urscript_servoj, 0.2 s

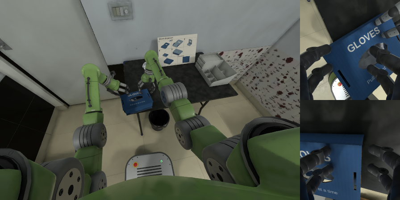R joints -11 43 38 14 65 -134 143, 603 -33 793, -25 21 -95, 15 -96 -25, 59, tips 18 -37 146, 18 38 146, -18 38 146, -18 -38 147. L joints 5 -7 85 32 72 -127 121, 568 125 844, 15 -43 -89, -32 -87 37, 61, tips 18 38 146, 18 -38 146, -18 -38 147, -18 39 146. Torso joints 575. Base. Head -7 56. Camera 103 -8 1410, 55 -7 -83, -12 -99 0
servoj([-0.1901, 0.7466, 0.6563, 0.2431, 1.1280, -2.3380, 2.4925]) # right
rq_move(135) # right
set_thumb([0.018, -0.037, 0.146]) # right
set_index([0.018, 0.038, 0.146]) # right
set_middle([-0.018, 0.038, 0.146]) # right
set_ring([-0.018, -0.038, 0.147]) # right
servoj([0.0800, -0.1233, 1.4865, 0.5662, 1.2573, -2.2169, 2.1185]) # left
rq_move(133) # left
set_thumb([0.018, 0.038, 0.146]) # left
set_index([0.018, -0.038, 0.146]) # left
set_middle([-0.018, -0.038, 0.147]) # left
set_ring([-0.018, 0.039, 0.146]) # left
set_torso([0.575])
set_base([0.000, 0.000, 0.0000])
set_head([-0.1183, 0.9793])

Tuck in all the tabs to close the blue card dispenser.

servoj([-0.1954, 0.7420, 0.6477, 0.2491, 1.1132, -2.3313, 2.4920]) # right
rq_move(137) # right
set_thumb([0.018, -0.036, 0.146]) # right
set_middle([-0.018, 0.038, 0.147]) # right
set_ring([-0.018, -0.038, 0.146]) # right
servoj([0.0645, -0.0540, 1.5045, 0.4545, 1.2345, -2.2706, 2.2781]) # left
set_thumb([0.018, 0.039, 0.146]) # left
set_ring([-0.018, 0.038, 0.146]) # left
set_head([-0.1156, 0.9795])
